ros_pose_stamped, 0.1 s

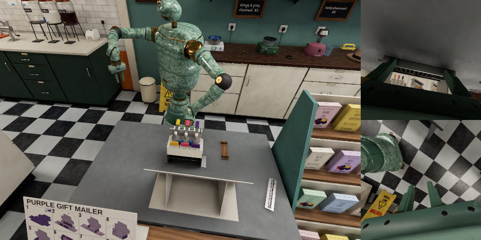R 459 -137 235, -1 0 -100, 100 1 -1, 30. L 350 515 21, 51 48 -71, -70 71 -1, 110. Base. Camera 835 1062 858, -47 -59 -66, -79 62 1
right_pose: {position: {x: 0.4595, y: -0.1368, z: 0.2353}, orientation: {x: -0.704, y: -0.710, z: 0.002, w: 0.003}}
right_gripper: {position: 0.0298}
left_pose: {position: {x: 0.3497, y: 0.5147, z: 0.0210}, orientation: {x: -0.352, y: 0.856, z: 0.137, w: 0.353}}
left_gripper: {position: 0.1100}
base: {forward: 0.0000, left: 0.0000, turn_left: 0.000}

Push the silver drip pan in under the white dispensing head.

right_pose: {position: {x: 0.4594, y: -0.1367, z: 0.2353}, orientation: {x: -0.704, y: -0.710, z: 0.002, w: 0.003}}
left_pose: {position: {x: 0.3518, y: 0.5170, z: 0.0206}, orientation: {x: -0.352, y: 0.856, z: 0.136, w: 0.353}}
base: {forward: 0.0000, left: -0.0002, turn_left: 0.000}
